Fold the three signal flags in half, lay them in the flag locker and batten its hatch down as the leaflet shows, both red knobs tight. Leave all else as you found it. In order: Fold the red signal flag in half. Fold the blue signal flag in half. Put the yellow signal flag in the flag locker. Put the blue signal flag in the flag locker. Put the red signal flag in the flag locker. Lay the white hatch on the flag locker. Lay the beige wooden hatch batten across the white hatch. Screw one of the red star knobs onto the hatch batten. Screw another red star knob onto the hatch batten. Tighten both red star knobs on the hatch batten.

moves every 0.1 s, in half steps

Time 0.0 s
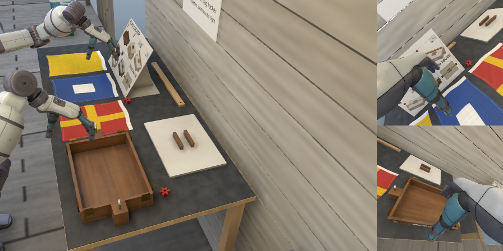C539 R408702487500600500599500512119t521486652i530630654m506630655e337715402 L404714655500600500401500488119t522514652i530370654m506370654e300720713

hold
B499499506
B496495520
B493489538
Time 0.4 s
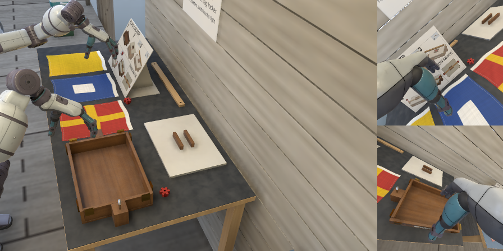C539 R409702490500600500599500514119t521486652i530630654m506630655e339715404 L401714658500600500401500485119t522514652i530370654m506370654e296720714

B490485553
B488483560
B488484559
B490486550
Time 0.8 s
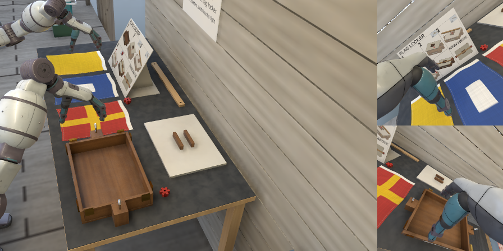C539 R412702511500600500595500530119t521486652i530630654m506630655e359715415 L377714676500600500405500469119t522514652i530370654m506370654e265720714

B494490535
B497496517
hold
hold
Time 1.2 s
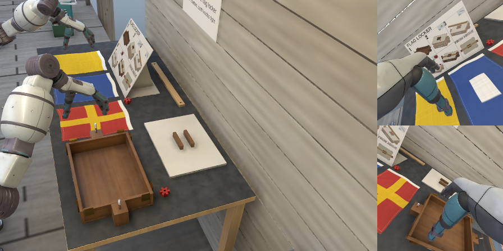C539 R413702520500600500593500536119t521486652i530630654m506630655e366715421 L367714682500600500407500463119t522514652i530370654m506370654e252720712

hold
hold
hold
Lm500501500
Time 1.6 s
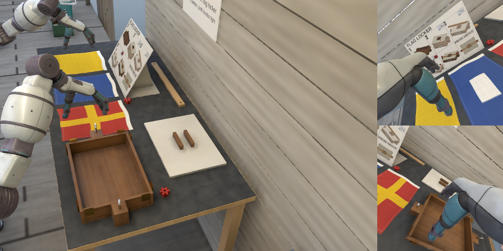C539 R413702520500600500593500536119t521486652i530630654m506630655e366715421 L367714682500600500407500463119t522514652i530370654m506370654e253720712

Li498500500m500515501
Li495500500m500553484
Li493500499m502570455
Li494500499m503554446
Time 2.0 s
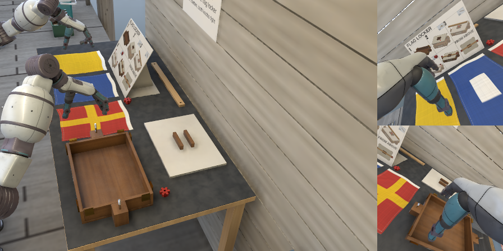C539 R413702520500600500593500536119t521486652i530630654m506630655e366715421 L367714682500600500407500463096t522514652i525371653m506423637e252720712

Lm502522460
Lm501505483
Lm500502492
Lm500500495
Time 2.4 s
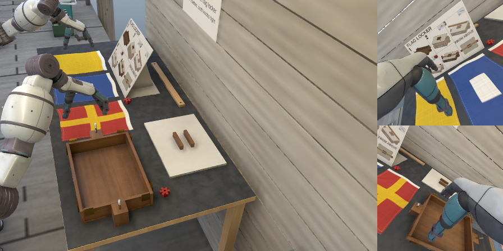C539 R413702520500600500593500536119t521486652i530630654m506630655e366715421 L367714682500600500407500463085t522514652i522371653m508446597e252720712

hold
Ri498500500m500485500
Ri495500500m500452488
Ri493500499m502431459
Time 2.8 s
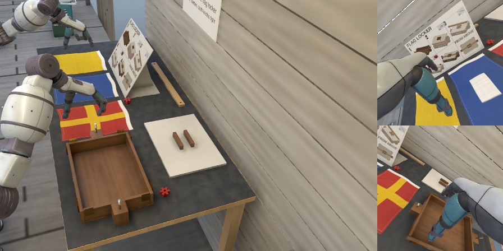C539 R413702520500600500593500536106t521486652i526629653m506596649e366715421 L367714682500600500407500463086t522514652i522371653m508445593e252720712

Ri494500499m503444442
Rm503474453
hold
hold
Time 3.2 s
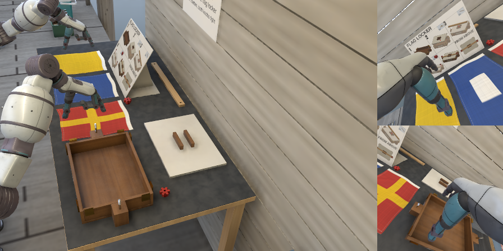C539 R413702520500600500593500536085t521486652i522629653m509555594e366715421 L367714682500600500407500463086t522514652i522371653m508445593e252720712

hold
R499518522t500502501i500491502e502488500 L509506476t500498501i500510502
R499538547t500505501i500487502e509492509 L517512453t500494501i500513502
R498558569t500509501i500486501 L530520427t500491501i500514501
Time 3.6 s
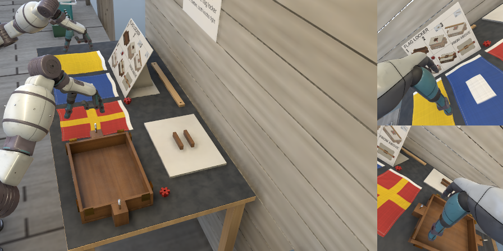C539 R413707526500600500593500536077t522489652i522619654m509555593e366713421 L369716676500600500407500463077t522511652i522382654m508445593e256721712

R499572587t500511501i500488500 L537526410t500489501i500511500
R498580599500502502500t500511501i500489500 L541530397t500489501i500511500
R497582602t500507499i500489500 L541528391500502502500i500511500
R496576596t500504498i500489500 L540528389t500496498i500511500e590520465
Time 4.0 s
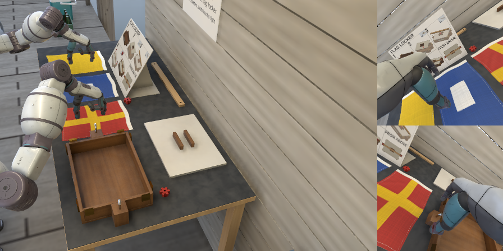C539 R413722545499600500594501535059t522501654i522606654m509555593e375722436 L377721656500600500407500464059t522499654i522394654m508445593e273727706

R496568583500500498500t500506499i500494500 L540530389t500494499i500506500e579492472
R497552565t500509500i500495500 L540528389t500491499i500505500e575486473
R497536545t500510500i500496500 L540528389t500490500i500504500e577474471
R499520522t500511500 L540530389498502500500t500489500e579486462
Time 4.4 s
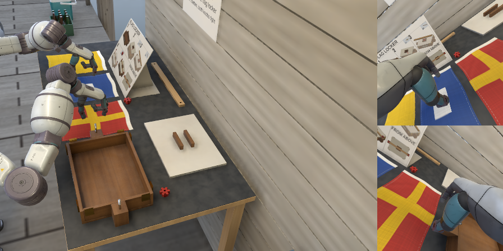C539 R412734560499600499594501535044t522512653i522597654m509555593e379729447 L386728630499600501407499464044t522488653i522403654m508445593e291724699

Rt500501500i500499500 L539528391t500499500i500501500e577482460
Rt500507500i500492500m500500498 L538526399t500493500i500508500m500500498e571480461
Rt500501500i500499500m500500499 L534520412t499499500i499501500m500500499e563488460
Rt500505500 L523516434t499495500e549502462
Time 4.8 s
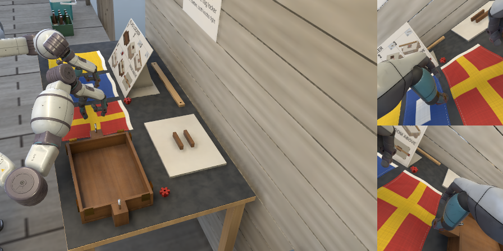C539 R412735560499600500594501535036t522517653i522592654m509555592e379730448 L393733611499600500407499465036t522483653i522407654m508445592e306721690

Rt499503500m500500501 L516512455t500497500m500500501
Rt500503500 L509508478
L503502492
hold
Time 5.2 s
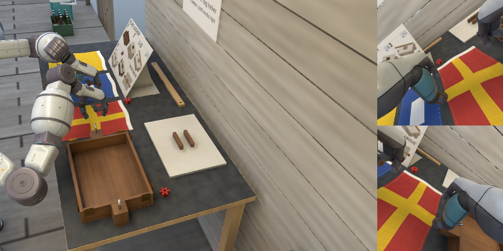C539 R412735560499600500594501535035t521520653i522595654m509555593e379730448 L395735605499600500407499464035t521480653i521404654m508445593e311722686

hold
R505524505 L503522504500502500500
R509550509 L505544507
R514570512 L507560509
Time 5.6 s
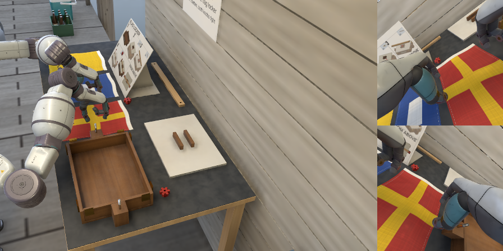C539 R413741561499600500594501535035t522520653i522595654m509555593e378732447 L396740606499600500406499465035t522480653i521404654m508445593e310724686

R514576512 L507564507e482526505
R509572509 L505564505
R505564505 L503558504
R502550502500502500500 L500550502
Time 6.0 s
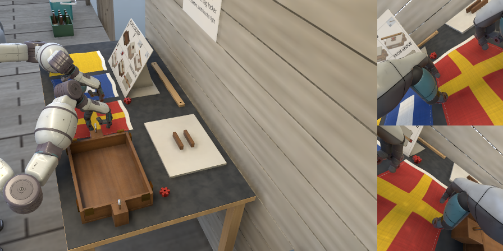C539 R415754563499600499594501535035t522520653i522595654m509555593e375738446 L397752607499600500406499465035t522480653i521404654m508445593e306730687

R500538500 L500538500
R498524500 L500520500
R500524500i499502501 L502510500
Li500501500
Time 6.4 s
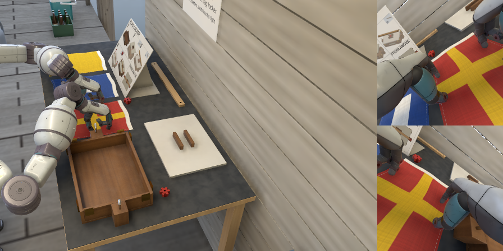C539 R415756563500600500594500534034t521521653i522595654m509555593e374739446 L396756607500600500406500465035t522480653i521404654m508445593e304733687

hold
hold
R500520498
R500516498 L502508502500500500500
R502514500i500502500
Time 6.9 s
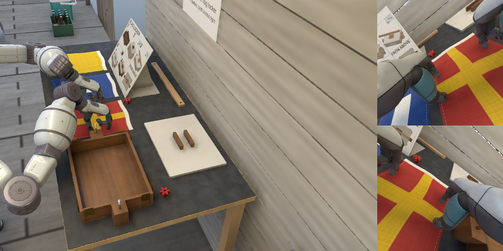C539 R415756563500600500594499535034t521521653i521595655m509555593e374739446 L397756607501600500406501465035t522480653i521404654m508445593e304733687

Rt501499501
Li500501501
hold
Ri500503500 L502508500
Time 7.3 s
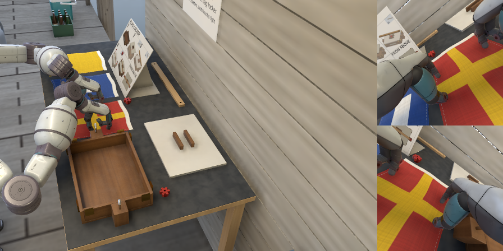C539 R415756563500600500594500535034t521521654i522595654m509555593e375739446 L397756607501600500406501465035t522480653i521405655m508445593e304733687

R500512500
hold
R502510500t501498500i499503501 Li501499500
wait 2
Li500499500
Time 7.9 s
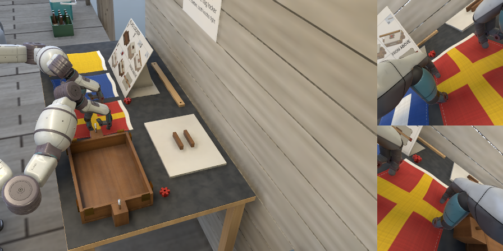C539 R415756563500600500594500535034t522520654i521595655m509555593e375739446 L397756607501600500406501465035t522480653i522405655m508445593e304733687

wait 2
R500510498500500500500t501499499 Lt499499501
Ri500504500 L502508500500500500500i500499500
R502510500
R504510499498500502500t500498500
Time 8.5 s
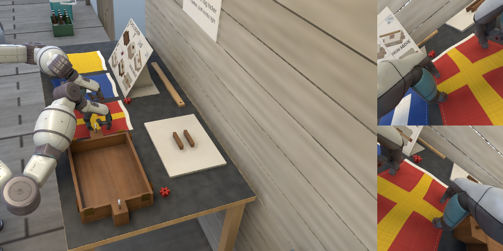C539 R415756563501600501594499535034t522520653i522596655m509555593e374739445 L397756607501600500406501465035t521480654i522404655m508445593e304733687

hold
Rt500501501i499500500 Lt500497500i500502500
Rt499505501i500495500 Lt500494500i500506500
Rt499508500i500492500 Lt501491499i501509500
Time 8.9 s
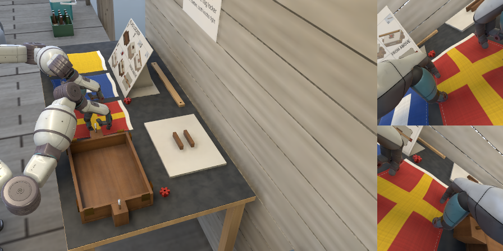C539 R415756563500600500594499535034t522520653i521595655m509555593e374739445 L397756607501600500406501465034t521479654i522405655m508445593e304733687

R502510500t499511500i501488500 Lt500487499i501511500
Rt499500500i502487500 Lt500486499i501512500
Rt500495500i502486500 Lt500488500i501514500
Ri502484499 L500510500t500489500i502515500
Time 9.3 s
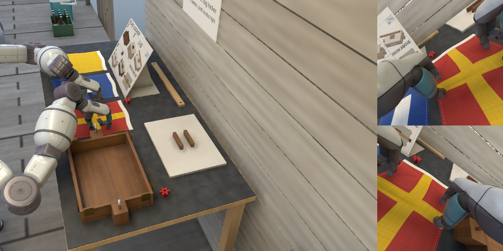C539 R416756563501600501594498535029t521523653i522590656m509555593e374739445 L397756607502600500406502465017t521466654i522413656m508445593e304733687

Rt501508499i502489498m500500499 Lt500491500i501511499
Rt501522496i503479494m500500497 Lt500496499i502512498
Rt503533493i505470490m500499496 Li502512498
Rt503528492i505471490m500500496 Lt501491497i503521495m500500498
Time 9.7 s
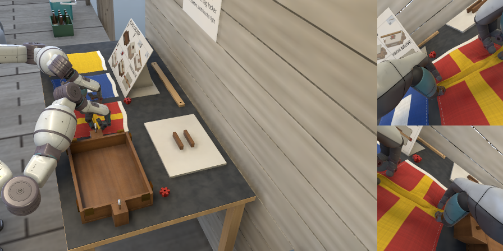C539 R415757563501600500594499535002t522539651i525569651m509554590e374739445 L397756607503600500406503465009t521460653i522416656m508445593e304733688

Rt502521494m500500496 Lt502483495i505528492m500501496
Rt501516495i502487495m500500496 Lt502482494i504526491
Rt501516495i502486495m500500496 Lt501489496i502513495m500500496
Rt502517494i503484494m500500496 Lt501492498i501509497m500500496
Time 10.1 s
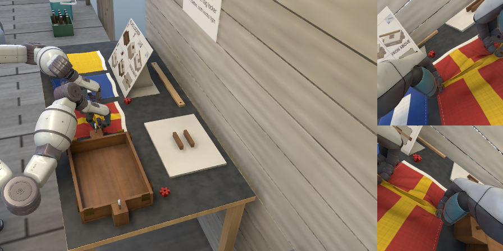C539 R415757563500600500594500535000t522546650i525566651m509554585e374739445 L397757607502600500406502465000t522453651i525433653m508446589e304733687

Rt502518493i503483493m500500496 Lt501494499i501507498m500500496
Rt502517494i503484494m500500496 Lt501496499i501505498m500500496
Rt501515496i502487496m500500497 Lt500495499i501506498m500500496
Rm500501497 Lt501488496i502513495m500500496
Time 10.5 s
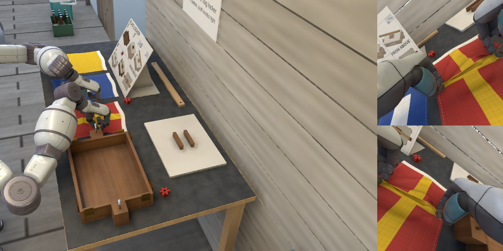C539 R416757563500600500594500535000t523545651i526565652m509555580e374739445 L397756607501600500406501465000t522453651i525433653m508446583e304733687

Ri502487495 Lt502486495i503515494m500500497
Rt501516495i502486495 Lm500499497
hold
Li502516494m500499498
Lt501486495
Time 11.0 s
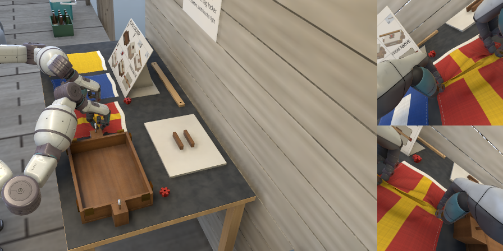C539 R416756563500600500594500535000t522545652i525565652m509555579e374739446 L397756607502600500406501465000t523453651i526433653m508445579e304733687

R500508500
R498502500 L500500500t501485495
R498492500 L500490500
R500472502e508494511 L502468500t502484495e512478500
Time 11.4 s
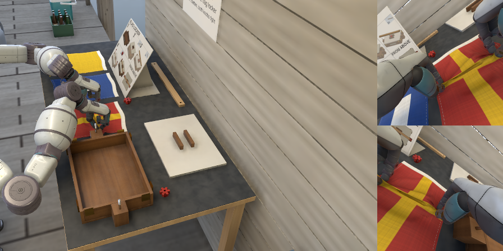C539 R415756563500600500594500535000t522545652i525565653m509555579e375739446 L397756607501600500406501465000t522453652i525434653m508445578e304733687

R500448502e515486516 L502446498i503516494e518466499
R498436502 L502436498
R498436502 L500438498t502484494i503517493
R498450502 L500450498t501483494
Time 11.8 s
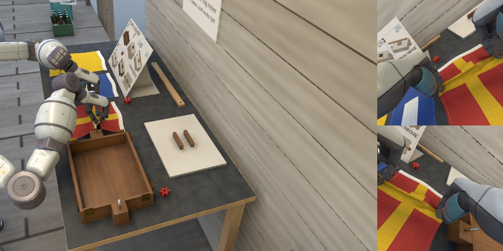C539 R415746563500600500594500535000t522545652i525565653m509555579e378735449 L397745607501600500406501465000t522453652i526434654m508444578e308727687

R500464502 L502464498
R500482500 L502482498i503517493
hold
hold
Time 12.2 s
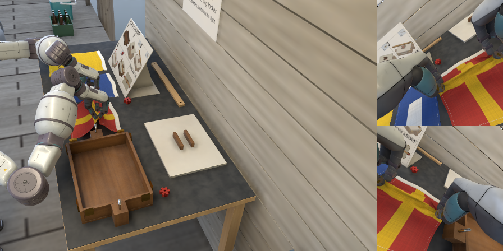C539 R415739563500600500594500535000t522545652i525565653m509555579e379732450 L397739606501600500406501465000t523453652i527434654m508444578e310725687

hold
R483480494 L483480494
R464458487 L464458487e502454512
R446434480e510446482 L446434480e500406524
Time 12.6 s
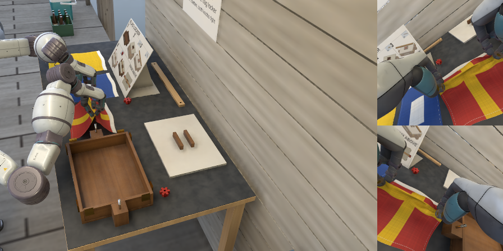C539 R412735562500600500594500535000t522545652i525565653m509555579e380731450 L394735605501600500406501465000t523453652i527434654m508444578e310721688

R436424475e510416472 L436422475e494374529
R431416472e509392464 L431416474e490360526
R440426475e503388463 L438426477e485362518
R482472490e498424472 L481472495e484408513
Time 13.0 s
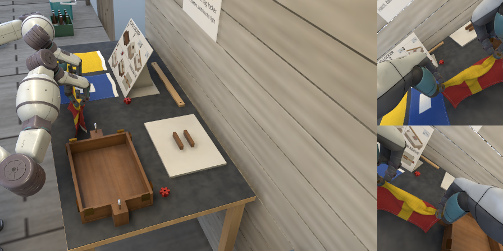C539 R397718557501600500594499535000t522545652i525565653m509555578e381711443 L379718600502600501406502465000t523453652i527434654m508444578e308693693

R530522510e499478492 L530520512e489474506
R562558523e501518506 L562558523e498522502
R573568528 L571568528e504538497
R569570526 L569570526e504540497
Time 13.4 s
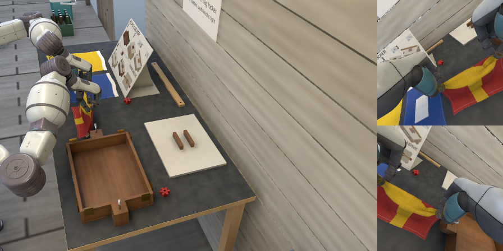C539 R410730561499600499594501535000t522545652i525565653m509555578e381711443 L392729604500600500406500465000t523453652i527434654m508444578e307693693

R564566525 L564566525e505538495
R566566525 L566566525e507550493
R569570526 L569570526e510556488
R571570526 L569572526e512548486
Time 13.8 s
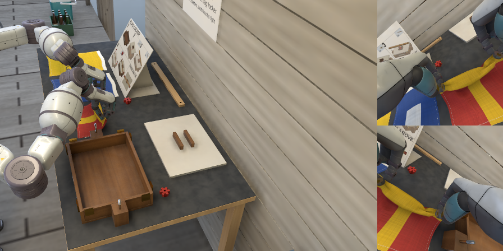C539 R424744567499600499594501535000t522545652i525565653m509555578e382717447 L406743609500600500406500465000t523453652i527434654m508444578e309703691

R564566525 L564566525e510534488
R551552519 L551552519
R536538513 L537536515
R519518507 L519520507
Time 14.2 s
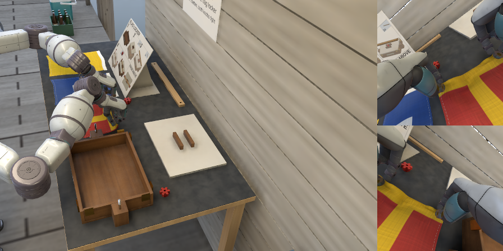C539 R434754570499600500594501535000t522545652i525565653m509555578e383722451 L416753613500600500406500465000t523453652i527434654m508444578e311708689

R507506503
L500500500
hold
Li501517493
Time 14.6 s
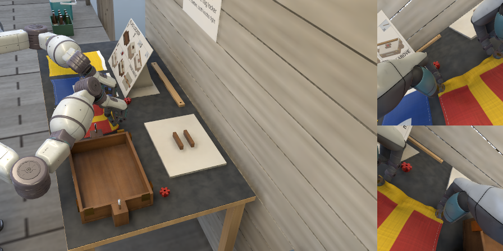C539 R434754571500600500594500535000t522545652i525565653m509555578e383722451 L416753613501600500406501465000t523453652i527434654m508444578e311709689

R500498500t501507497i501496498m500500502 L500500500t500493497i500506497m500500503
Rt500489501i498516502m500499509 L500498500t499512501i497486501m500500507
Rt499477501i496526502m500499508 Lt499525501i497478501m500503510
Rt499475502i497524502m500499511 L500498500t499527502i496477501m500501510
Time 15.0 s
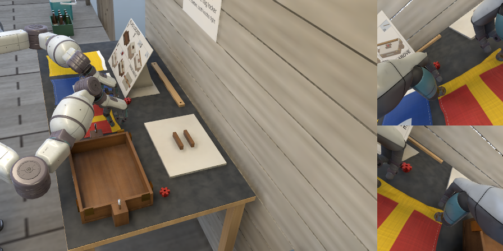C539 R434753571500600500594500535010t522536652i524578654m509554586e383722451 L416753613501600500406501465009t522463653i524423654m508446585e311709689

Ri498518501 Lt500517501i498481500
Ri499509500m500499504 Li499490500m500500503
Rt500498500m499501502 Lm500499502
R500496500 L500496500
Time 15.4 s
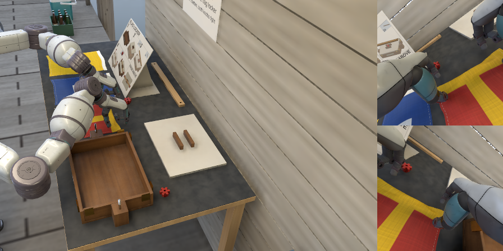C539 R434753571500600500594500535035t521520653i521596655m508554593e383722451 L416753613501600500406501465034t521480654i522405655m509446592e311709689

R500476500m500501501 L500478500
R495456505 L495458505
R474448528 L474450530e473472524
R450454558 L450456560e442474545
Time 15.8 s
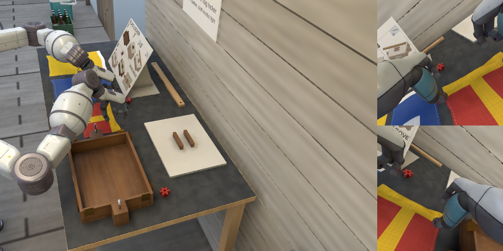C539 R431745574500600501594500535035t521520653i521596655m509555593e385719453 L413745617501600501406501465035t522480654i522405655m509445593e309706691

R429472581 L431472583e416484559
R422486590 L425486594e398492564
R420494591 L423494594e390496561
R422492588 L423492592e389494553
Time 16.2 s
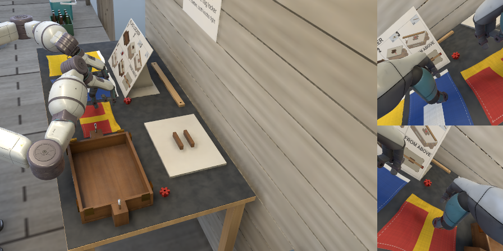C539 R414742593500600500594500535035t521520653i521596655m509555593e390719470 L397742636502600500406502465035t522480654i522405655m509445593e289703704

R420494589 L421494593e384492547
R418494591 L421492595e383490540
R418492591e517470599 L423492594e379490532
R422494588e517438590 L425494592e380490526
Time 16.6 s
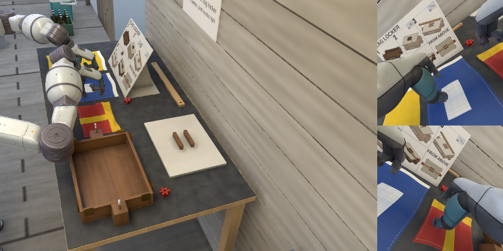C539 R399741610500600500594500535035t521520653i521596655m509555593e394718491 L382740654501600500406501465035t522480654i522405655m509445593e263701713

R431492579e513432585 L430494585e389488518
R438494570500500500500e504458580 L436494574
R451496552500500500500e501466561 L452496556
R467498537e500460542 L469496539500500502500
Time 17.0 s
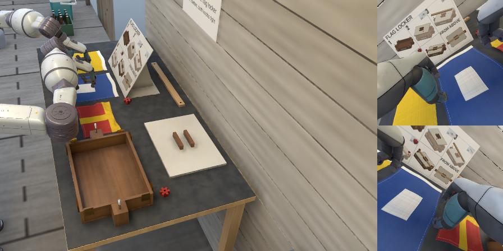C539 R386739625500600500594500535035t521520653i521596655m509555593e395707507 L369739670501600500406501465035t522480654i522405655m509445593e242699716

R485498518e501470520 L485498520
hold
hold
hold
